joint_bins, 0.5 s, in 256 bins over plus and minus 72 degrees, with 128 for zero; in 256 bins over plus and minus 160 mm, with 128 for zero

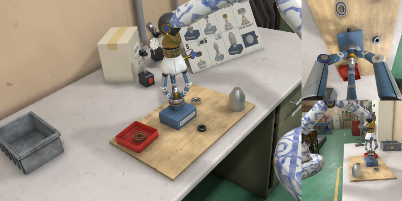R joints 34 43 33 82 -25 62 -117, 583 -120 128, 0 0 -100, -51 86 0, 26, tips 0 -21 146, 18 11 147, -19 10 146. Torso joints 476. Base. Camera 190 803 736, 40 -75 -53, -91 -40 -12

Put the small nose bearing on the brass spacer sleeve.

130 121 129 123 132 139 127 93 128 117 128 138 134 128 119 134 128 128 128 128 128
